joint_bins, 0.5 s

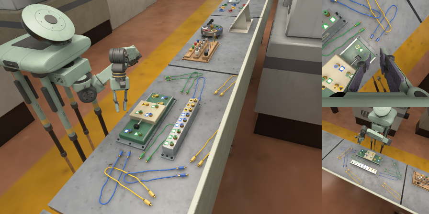R joints -54 111 54 110 52 91 -28, 596 -135 238, 7 -36 -93, -69 -69 22, 24. Torso joints 591. Base. Camera 1181 -772 893, -38 67 -63, 90 43 -9

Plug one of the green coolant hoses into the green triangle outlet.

134 122 143 127 139 108 60 51 129 128 128 128
